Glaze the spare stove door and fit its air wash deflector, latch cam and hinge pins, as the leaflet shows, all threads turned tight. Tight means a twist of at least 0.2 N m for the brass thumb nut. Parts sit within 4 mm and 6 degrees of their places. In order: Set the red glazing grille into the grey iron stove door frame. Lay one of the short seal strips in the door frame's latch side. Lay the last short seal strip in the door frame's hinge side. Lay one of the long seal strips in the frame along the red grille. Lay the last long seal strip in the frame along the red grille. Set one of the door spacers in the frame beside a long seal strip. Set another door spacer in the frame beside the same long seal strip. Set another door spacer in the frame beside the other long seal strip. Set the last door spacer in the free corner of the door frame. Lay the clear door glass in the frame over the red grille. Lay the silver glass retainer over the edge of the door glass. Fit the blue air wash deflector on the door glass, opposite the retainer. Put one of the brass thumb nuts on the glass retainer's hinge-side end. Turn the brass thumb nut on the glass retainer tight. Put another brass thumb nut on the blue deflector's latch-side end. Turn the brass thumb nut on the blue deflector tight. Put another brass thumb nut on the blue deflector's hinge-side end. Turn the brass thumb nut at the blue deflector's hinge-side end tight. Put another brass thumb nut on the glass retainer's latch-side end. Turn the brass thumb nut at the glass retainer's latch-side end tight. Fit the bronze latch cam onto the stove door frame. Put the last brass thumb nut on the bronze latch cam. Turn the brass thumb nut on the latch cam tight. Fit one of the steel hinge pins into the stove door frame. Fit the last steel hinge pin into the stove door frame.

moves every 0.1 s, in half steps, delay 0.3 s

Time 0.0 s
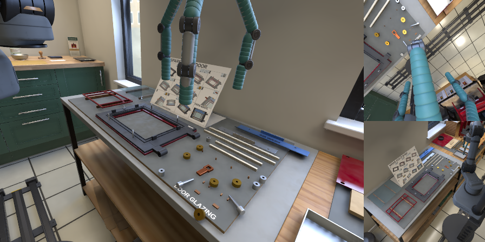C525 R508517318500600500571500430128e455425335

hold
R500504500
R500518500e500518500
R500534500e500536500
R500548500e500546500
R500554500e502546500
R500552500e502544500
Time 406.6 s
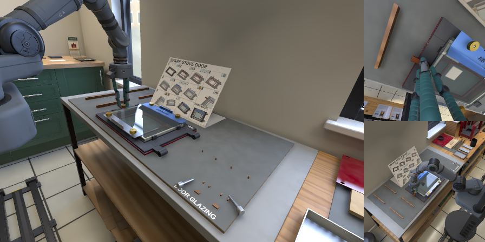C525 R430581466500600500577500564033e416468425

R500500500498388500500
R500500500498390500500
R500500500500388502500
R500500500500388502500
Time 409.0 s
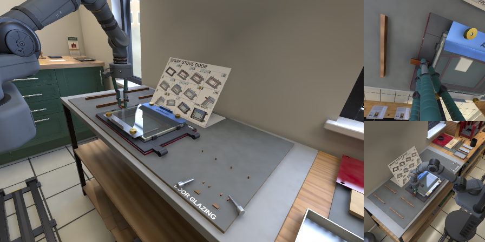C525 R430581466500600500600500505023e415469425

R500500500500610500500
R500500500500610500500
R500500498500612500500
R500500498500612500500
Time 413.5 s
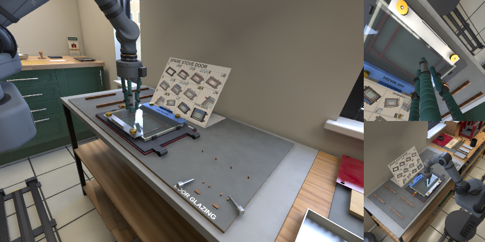C525 R453573428500600501418501442032e422458400

R554500404498530500500e535500452
R554500404498530500500
R554500404498530500500
R554500404498532500500
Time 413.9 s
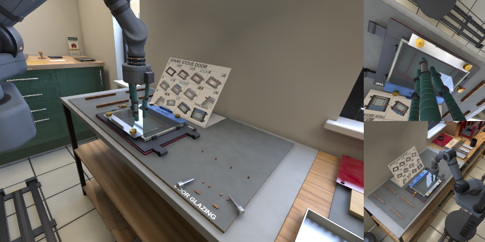C525 R465573408500600501408500462032e430456389

R555500406498534500500
R555500406496532500500
R554500404494530501500
R554500404492530503500
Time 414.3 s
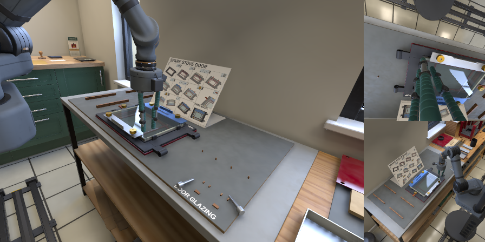C525 R477573388499600501401499485032e439456379

R554502404492528505500
R553502406493528507500
R552500404492530505500
R552500404490532505500
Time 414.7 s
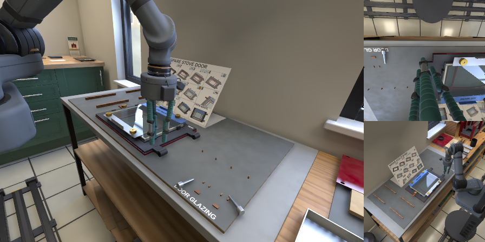C525 R489573368497600497400497507032e450458369

R551504408490532505500
R541520429494524505500
R529534451496516502500
R514534476496508500500
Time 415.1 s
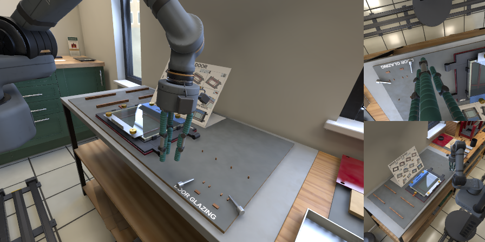C525 R500573347491599492405493530032e462463359

R503526494e506524499
R500518502
R500510500
R500504500
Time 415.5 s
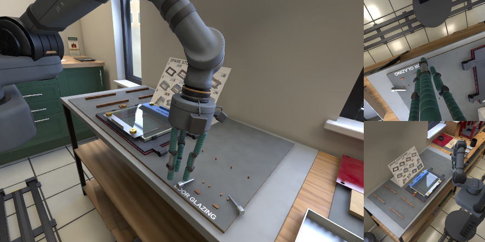C525 R504580341488599491408492538032e469469355

R500502500
hold
hold
hold
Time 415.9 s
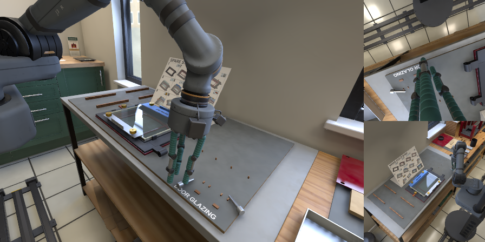C525 R504582341488599491408493537032e469470355

R502516500
R502530500500502502500
R500536498
R500532496
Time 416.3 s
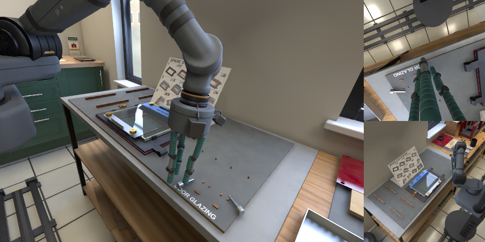C525 R504583341489599491407493537032e469471355

R498518498
hold
R500500500
R500500500498500500469
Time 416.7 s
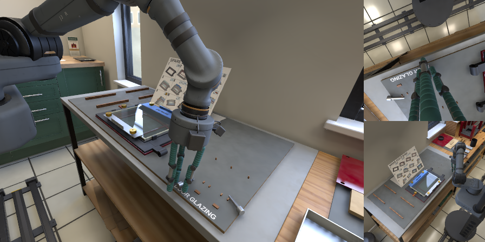C525 R504589340487599491408492538032e472475354

hold
R500500500500500500500
hold
hold
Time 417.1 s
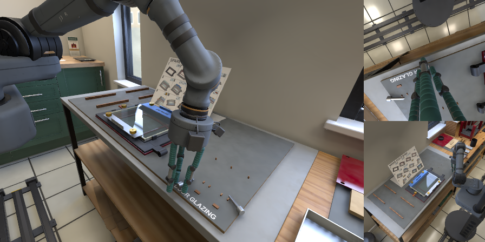C525 R504589340487599490408492538027e472475355

hold
hold
hold
hold
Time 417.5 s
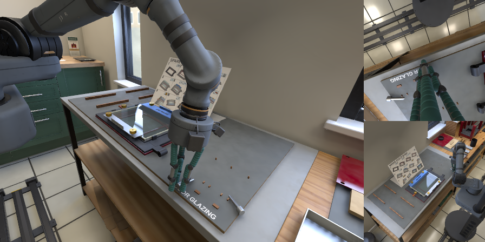C525 R504589340487599491408492538018e472475354

hold
R500480502502486498500
R503460506504470498500
R508446517508452497500
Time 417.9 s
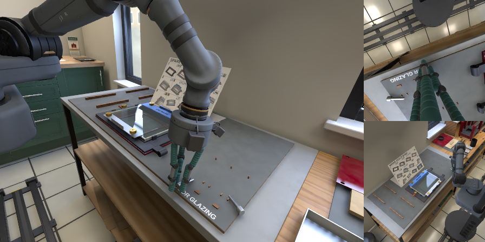C525 R504589340487599491408492538018e472475354

R513444531510438497500
R521456550510432497500
R527474570510432497500
R535490587512434495500
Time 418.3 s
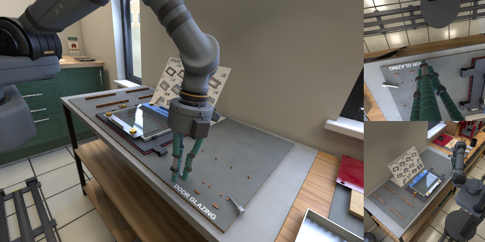C525 R506579344493599492400494505018e467467356

R540498596512438495500
R535500589510448497500
R530500575506456497500
R524500560504448496500
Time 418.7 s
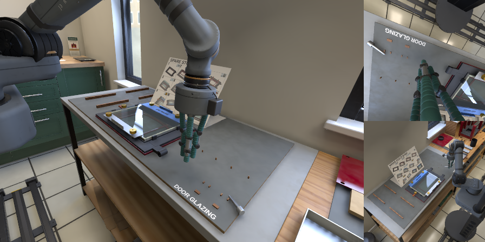C525 R512575361499600497410498457018e467466364

R519500550502438496500
R519500548502432498500
R521500550500432498500
R521500552500432498500
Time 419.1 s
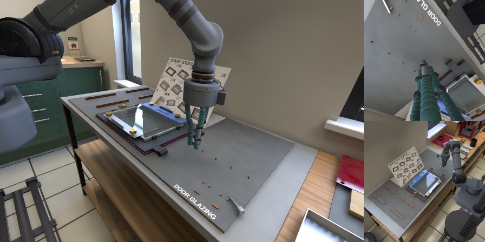C525 R518575375501600499434500425018e470467371

R522500554500432498500
R524500556500432496500
R524500558500430498500
R524500560502430498500
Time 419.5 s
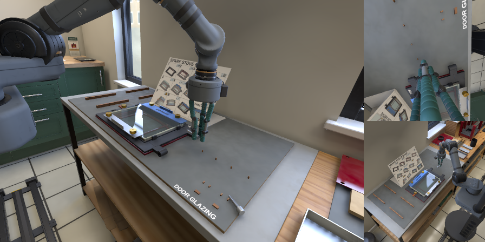C525 R522575387502600500479500402018e473469376

R524500562502432498500
R524500562502432498500
R525500564500430496500
R524500562500430496500
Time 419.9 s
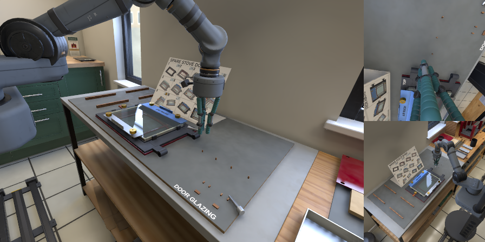C525 R527575399503600501530500405018e476473382

R524500562500430498500
R524500562502432498500
R524502560502434498500
R522510554502438498500
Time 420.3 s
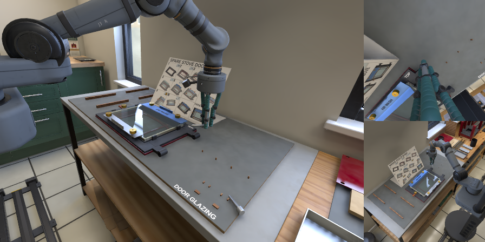C525 R532575413504600502574498433018e481479388

R518524542502448498500
R511544527502470498500
R505554512
R502548504
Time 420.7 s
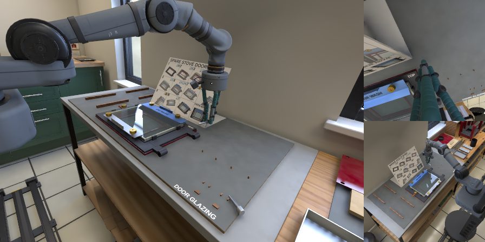C525 R536578424504600504596498472018e485490391

R502532502
R502518500
R500510500
R500504500
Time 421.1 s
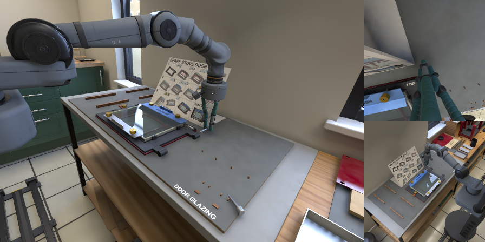C525 R537587426504600504597497476018e486497392

hold
hold
hold
hold
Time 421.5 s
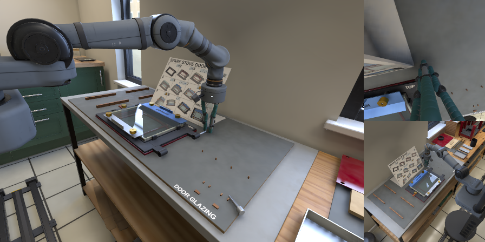C525 R537589426504600505597497476018e487497392

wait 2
R498500498500498500500
R495500494
R493500493500498500500
R491500493e490486501
R491500493e488486501
R491500491e490484499
R491500491
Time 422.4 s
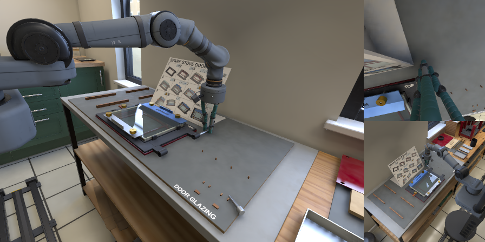C525 R536589425504600505597497477018e486495392

R491498493
R491500491
R491500491
R493500491
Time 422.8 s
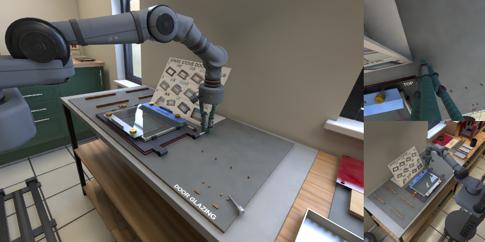C525 R534589423504600505597497477018e484492392

R493500493
R491500491
R491500491
R493500491
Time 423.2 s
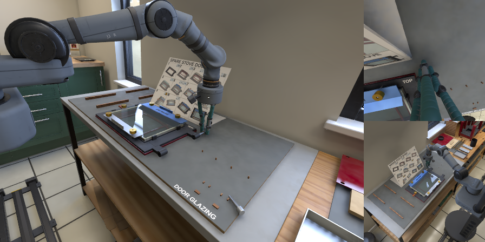C525 R532589421504600505597497477018e483489392

R493500493
R493500491
R491500491
R491500491
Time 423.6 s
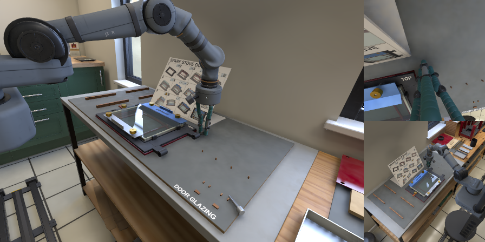C525 R531589420504600505597497477018e482487391

R493500493
R493500493
R491500493
R491500491
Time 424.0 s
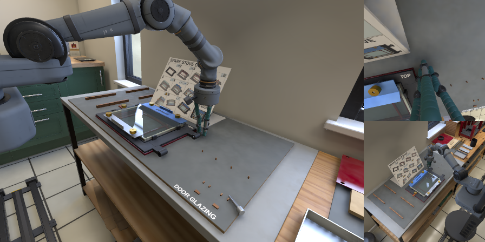C525 R529589418504600505597497477018e481484391

R493500491
R495500492
hold
R498500498
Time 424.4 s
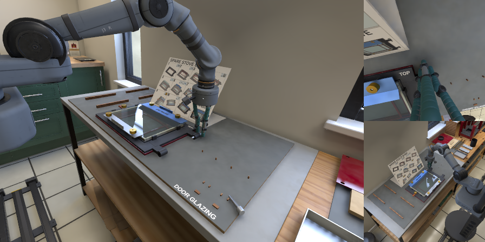C525 R527589416504600505597497477018e481483390

hold
hold
R498500498500500500510
R498500498500500500508
hold
